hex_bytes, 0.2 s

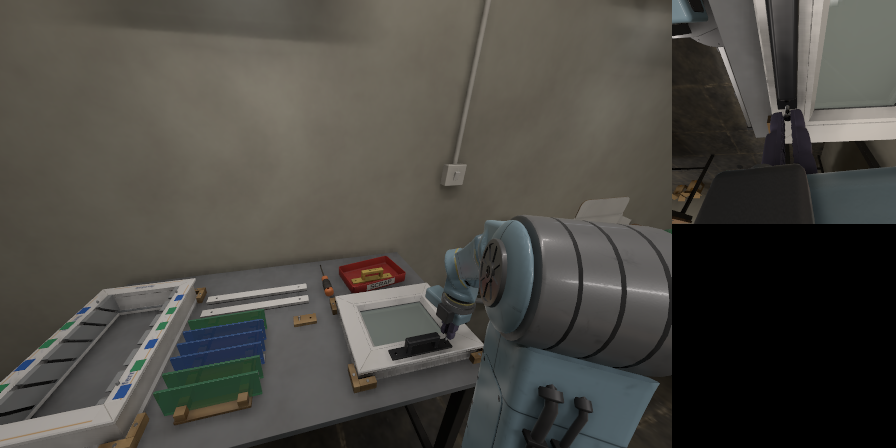R 281 467 403, 0 100 1, -37 -1 93, 7. Camera 557, 0 40 92, 100 0 0

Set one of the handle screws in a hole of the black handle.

8008008078068057EDFFF
